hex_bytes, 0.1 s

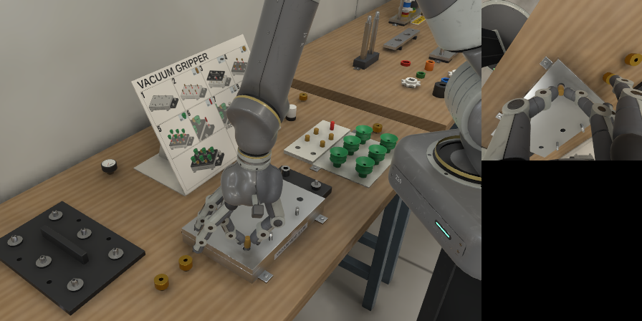R 15 634 672, -5 100 0, -100 -5 -3, 8, tips 0 -18 175, 30 96 176, 0 13 178, -30 96 176. Base. Camera 1510, 0 56 83, 100 0 0

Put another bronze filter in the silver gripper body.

8047FA82B800800800FFF800800800800800800800800800800800800800800800
